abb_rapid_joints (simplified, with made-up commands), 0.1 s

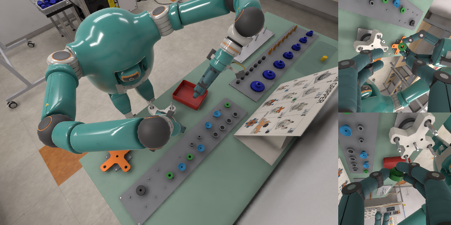R joints 119 47 -63 71 -54 98 32, 512 -20 219, -36 41 -84, -87 -48 14, 15, tips 0 -16 145, 12 11 144, -12 21 147. L joints 128 78 -73 97 -44 72 -14, 506 99 293, 1 -65 -76, 44 -68 59, 37, tips 0 27 146, 12 -27 147, -12 -27 147. Torso joints 374. Base. Camera 745 -158 756, -43 25 -87, 57 82 -5
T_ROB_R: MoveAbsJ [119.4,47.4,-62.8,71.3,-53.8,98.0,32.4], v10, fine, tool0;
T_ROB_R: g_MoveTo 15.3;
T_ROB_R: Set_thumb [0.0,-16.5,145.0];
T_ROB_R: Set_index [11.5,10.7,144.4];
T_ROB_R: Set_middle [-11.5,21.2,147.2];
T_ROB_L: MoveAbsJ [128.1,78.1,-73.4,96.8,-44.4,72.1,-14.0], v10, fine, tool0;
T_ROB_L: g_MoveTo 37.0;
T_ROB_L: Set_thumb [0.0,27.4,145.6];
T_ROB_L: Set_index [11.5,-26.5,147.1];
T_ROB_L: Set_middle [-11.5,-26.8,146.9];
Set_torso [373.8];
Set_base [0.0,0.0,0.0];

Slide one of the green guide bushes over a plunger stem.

T_ROB_R: MoveAbsJ [116.1,47.5,-59.5,69.0,-49.8,95.8,29.5], v150, fine, tool0;
T_ROB_R: g_MoveTo 0.4;
T_ROB_R: Set_thumb [0.0,-8.9,141.8];
T_ROB_R: Set_index [11.5,11.4,144.4];
T_ROB_R: Set_middle [-11.5,8.6,143.2];
T_ROB_L: MoveAbsJ [126.2,75.3,-72.9,96.5,-43.6,67.3,-15.9], v200, fine, tool0;
T_ROB_L: g_MoveTo 36.9;
T_ROB_L: Set_thumb [0.0,27.6,145.8];
T_ROB_L: Set_index [11.5,-26.4,147.2];
T_ROB_L: Set_middle [-11.5,-26.7,146.9];
Set_base [0.2,0.1,0.0];
